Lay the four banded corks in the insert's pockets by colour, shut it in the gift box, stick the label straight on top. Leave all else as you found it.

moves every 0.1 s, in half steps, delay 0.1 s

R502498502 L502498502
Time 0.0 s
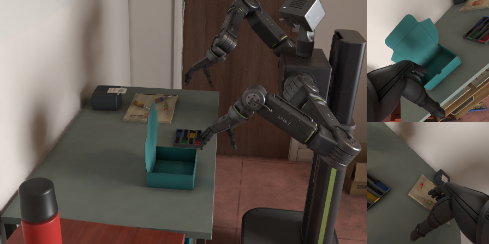C525 R523651680500600500401500515081t513490603i518589604m503590605r489590602l476588586e573582743 L534660564500600501599500485081t513510603i518411604m503410605r489410602l476412586e621649541

R502494502 L502494502
R502484502e498486500 L502484500e500484500
R502468500e498468498 L502466500e500468500
R504450501e500452498 L502450500e500452500
R504436501e502444500 L504436503e496444499
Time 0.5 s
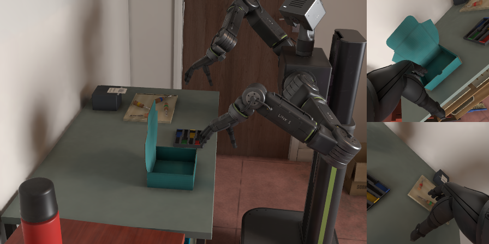C525 R523648680500600500401500515081t513490603i518589604m503590605r489590602l476588586e573580744 L534658564500600501599500485081t513510603i518411604m503410605r489410602l476412586e621647541

R504432503e502442500 L504432503e494442499
R502434502e502442500 L502432502e496440499
R502440502e500444500 L502438502e498442500
R502444502e498444500 L502442502e498444500
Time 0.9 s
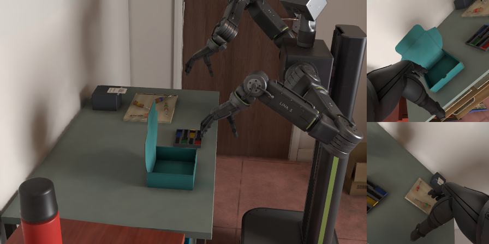C525 R523638680500600500401500515081t513490603i518589604m503590605r489590602l476588586e574570744 L534648564500600501599500485081t513510603i518411604m503410605r489410602l476412586e620638541

R502444502e498444500 L502442502e500444500
R502444502e498444498 L504442501e500444500
R502444500e498444498 L504444501e500444500
R504444501e498444498 L504444501e500444500
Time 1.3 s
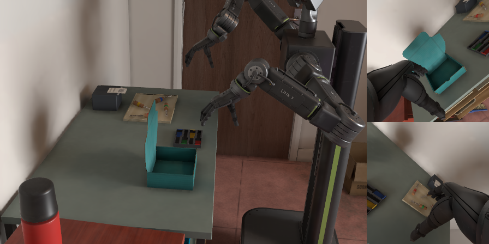C525 R523629680500600500401500515081t513490603i518589604m503590605r489590602l476588586e574561744 L534638564500600501599500485081t513510603i518411604m503410605r489410602l476412586e620629541

R504450501e496446497 L502450502e504446501
R504464503e494456497 L502462502e506454501
R502480502
hold
